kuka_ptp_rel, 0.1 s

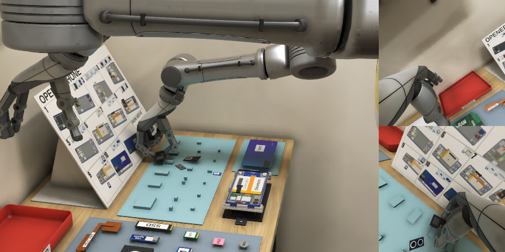R joints 24 45 -19 63 59 -57 -8, 622 -537 23, -24 7 -97, 97 12 -23, 12, tips 16 31 122, 18 71 123, 7 47 77, -11 44 68. L joints 89 32 -83 85 -123 71 -100, 673 -26 310, 0 0 -100, -100 0 0, 104, tips 9 10 133, 25 -112 135, 6 -113 135, -11 -113 131. Torso joints 882. Base. Camera 195 876 736, 22 -89 -39, -97 -23 -2

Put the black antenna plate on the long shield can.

R: PTP_REL {A1 -0.01, A2 0.01, A3 0.01, A4 0.09, A5 -0.03, A6 -0.05, A7 0.07}
R: GRIP(8.7)
